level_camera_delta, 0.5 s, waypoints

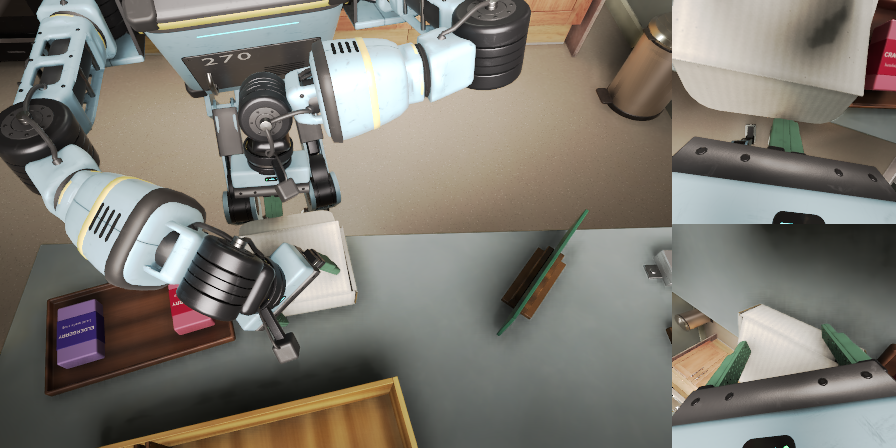R -52 612 256, 36 89 28, -70 45 -55, 100. L -109 620 390, -5 97 -23, -99 -9 -15, 0. Base. Camera 1467, -1 85 52, 100 1 0

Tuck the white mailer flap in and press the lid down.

R500488502500499501499 L504476478483499497500 B500500500
